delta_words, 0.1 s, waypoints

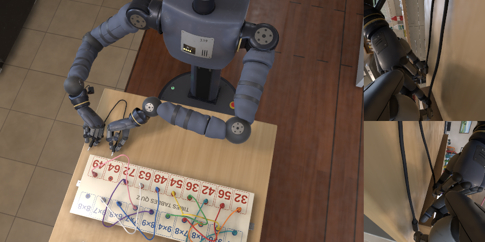R -364 1270 425, -26 60 -76, 93 -5 -36, 9, tips 15 30 124, 15 64 125, 6 43 74, -10 40 66, -22 39 59. L -271 1258 399, -27 57 -78, 96 5 -29, 1, tips 14 -35 125, 16 -57 127, 7 -45 65, -10 -42 59, -22 -41 53. Base. Camera 1291, -1 93 37, 100 1 0

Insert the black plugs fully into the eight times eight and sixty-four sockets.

R down 12 tipnear 1 cw 1 tipleft 1 open 1t500500500i500501500m500500500r500500499l501500499 L right 0 tipaway 1 close 1t501491498i501508498m500500500l501501500 B500500500
